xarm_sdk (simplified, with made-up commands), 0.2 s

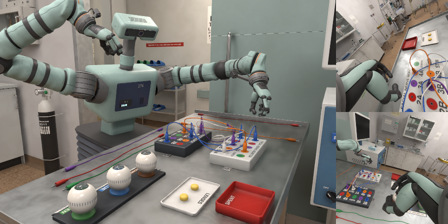R 381 -241 1191, 0 50 -87, 100 -1 0, 10, tips 14 23 90, 15 56 91, 5 36 63. L 698 87 995, -8 -17 -98, -89 46 -1, 10, tips 15 -23 90, 15 -56 92, 5 -37 62. Base. Camera 1107 -706 1194, -71 67 -21, 69 73 0
right.set_servo_cartesian([380.6, -240.5, 1190.5, -180.0, -30.0, 89.5])
right.set_gripper_position(108)
right.move_thumb(14.1, 23.2, 90.3)
right.move_index(14.7, 55.6, 91.4)
right.move_middle(5.2, 36.4, 62.8)
left.set_servo_cartesian([697.7, 87.0, 994.5, -179.2, -10.8, -117.8])
left.set_gripper_position(110)
left.move_thumb(14.7, -23.3, 90.5)
left.move_index(14.6, -56.0, 91.7)
left.move_middle(5.2, -36.7, 62.4)
base.move(0.0, 0.0, 0.0)

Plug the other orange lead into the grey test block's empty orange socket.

right.set_servo_cartesian([380.4, -240.5, 1190.6, -180.0, -30.0, 89.5])
right.set_gripper_position(106)
right.move_thumb(14.0, 23.2, 90.3)
right.move_index(14.5, 55.7, 91.7)
right.move_middle(5.4, 36.5, 62.5)
left.set_servo_cartesian([701.1, 118.1, 993.7, -179.4, -4.1, -124.3])
left.set_gripper_position(112)
left.move_thumb(14.3, -23.7, 90.7)
left.move_index(14.3, -55.2, 91.9)
left.move_middle(5.2, -36.4, 62.3)
base.move(0.0, 0.1, 0.0)
